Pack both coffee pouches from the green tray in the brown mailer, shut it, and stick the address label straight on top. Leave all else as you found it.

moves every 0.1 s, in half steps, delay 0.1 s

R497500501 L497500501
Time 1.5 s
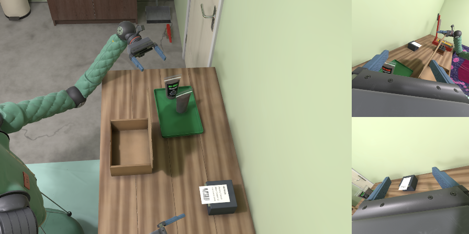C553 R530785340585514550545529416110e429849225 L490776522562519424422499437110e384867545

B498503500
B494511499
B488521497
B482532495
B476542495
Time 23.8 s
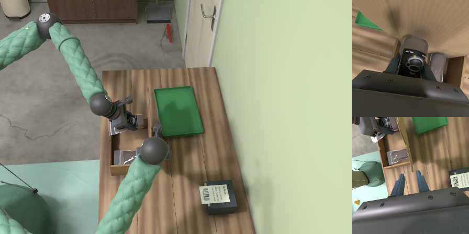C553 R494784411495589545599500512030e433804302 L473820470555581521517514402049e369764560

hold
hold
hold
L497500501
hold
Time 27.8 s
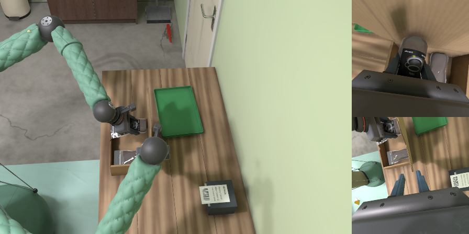C553 R494784410495589545599500512030e433805302 L475822468555580524513521403049e372763557

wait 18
L499518502
L500540504
L500562504
L501570505
L500568504500502500500
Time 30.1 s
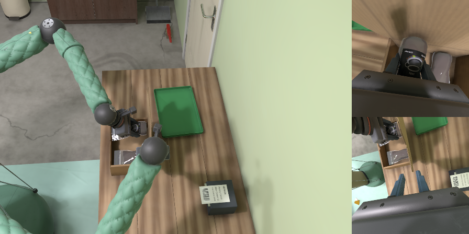C553 R494784410495589545599500512030e433805302 L475829469555580524513521403049e373767557

L501556503
L499548502e509528496
L499536502501500498533e509520494
L497522501e506512494
hold
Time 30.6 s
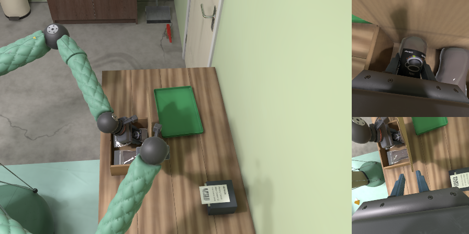C553 R494784410495589545599500512030e433805302 L476843469555580524512521403049e374775557

hold
L497500501
hold
L496498500
L486484496
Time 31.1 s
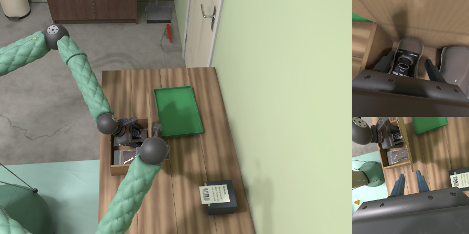C553 R494784410495589545599500512030e433805302 L476844469555580524512521403082e374775557

L473464491
L457440483
L445422478
L441412478500502500500
L443406482499508502500e477448511
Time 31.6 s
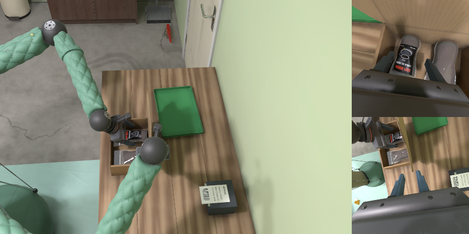C553 R494784410495589545599500512030e433805302 L469833466555580524512521403082e372769558

L453400497498520503500e463448526
L466394514500536504500e448450543
L489400538500554507500e435462561
L509404557502568508497e431484570
L525410567499574509500
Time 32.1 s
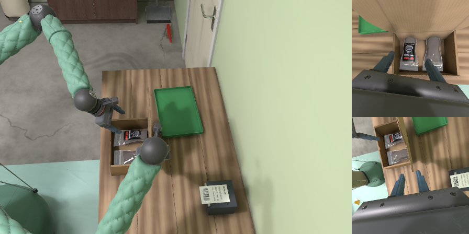C553 R494784411495589545599500512030e433805302 L459808467557582510488521403082e360755567

L530420565498572511500
L536424564497570512497
L540432562497568512500
L546438566496568514497e533558492
L551458571496570514500e551560475
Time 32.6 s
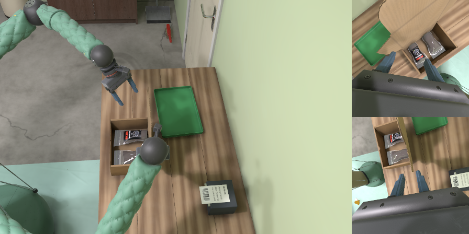C553 R494784410495589545599500512030e433805302 L468786483543587476430515430076e351761579

L559490583495574516497
L558512582495570516500
L544520567495556511497
L524514538499536506500
L507508519501516503497
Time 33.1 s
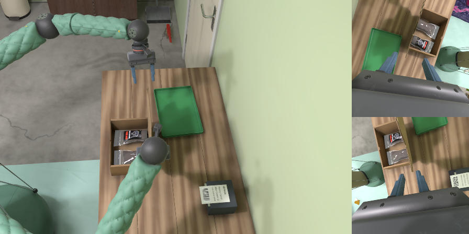C553 R494784411495589545599500512030e433805302 L482783502510589455402501481067e363773571

hold
L496500502501500498497
hold
L497502501500498500497
hold
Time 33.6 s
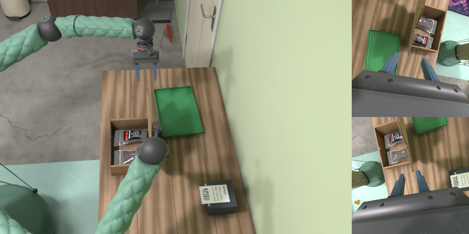C553 R494784411495589545599500512030e433804302 L483784505506589454401500488061e365774569

L497500501500500500497
hold
L497500501501500498497
hold
L496500500500500500497
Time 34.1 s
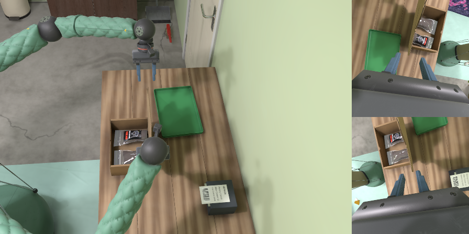C553 R494784410495589545599500512030e433804302 L483784505506589455401500488052e365774569

hold
L497500501500500500497
hold
L497500501500500500497
hold
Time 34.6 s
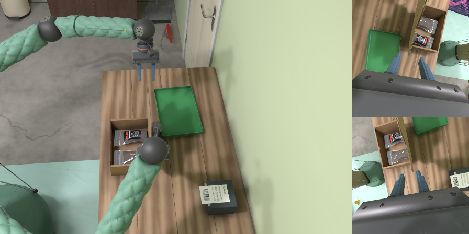C553 R494784410495589545599500512030e433804302 L483784504506589455401500488046e365774569

L497500501500500500497
hold
L495500501498500499497
hold
L496500502500500500497
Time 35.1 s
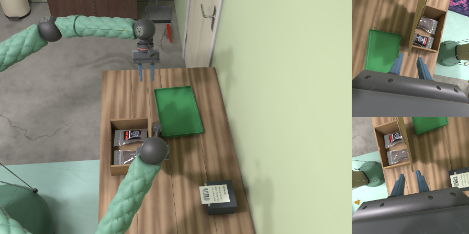C553 R494784410495589545599500512030e433804302 L483784504506589455401500488037e365774569

hold
L498502499500500500496
R499512506 L499514495
R501528517502502501500 L501530487502498501500
R500550526 L505550477
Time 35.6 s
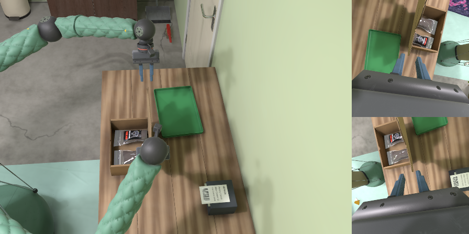C553 R494785411495589545599500512030e433805302 L483785504506589454401500488030e366774569

R497562531 L504562470
R495566535 L501568468
R493566535500500500494 L499566467500500500494
R494554529 L501556472
R494540522 L499540478
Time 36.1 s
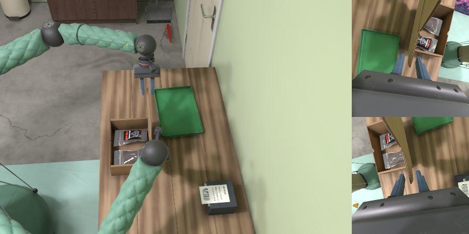C553 R494800419494589545599501511029e433811302 L485800497505589455401499487030e368782568

R494524513500500500494 L497524489498500499494
hold
R496500502500500500494 L497502501500500500494
hold
R497500501500500500496 L498500499500500500496
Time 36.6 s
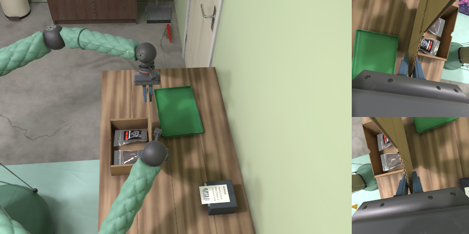C553 R493806422494589545599501511012e433813303 L485806494505589455401499487012e368785568

L497500501
R499498502500500500497 L497500501500500500497
hold
R497498501
hold
